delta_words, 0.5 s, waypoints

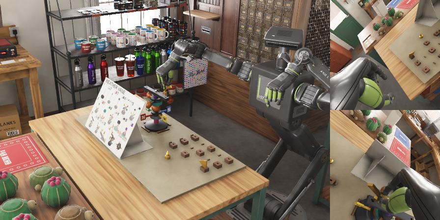R 0 724 1821, -1 100 6, -87 2 -50, 0, tips 16 35 125, 17 50 125, 7 45 63, -10 43 56, -22 41 51. L 457 653 1457, -1 100 1, 91 0 41, 21, tips 15 -22 124, 15 -72 126, 6 -43 74, -10 -40 66, -21 -39 59. Base. Camera 1008, 0 42 91, 100 0 0

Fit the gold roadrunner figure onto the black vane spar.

R right 2 down 9 near 1 ccw 3 open 1t503516495i501493497m500500500r500500500l501500501 L right 0 tipaway 0 open 1t500500500i500500500m500500500r500500500l500500500 B500500500
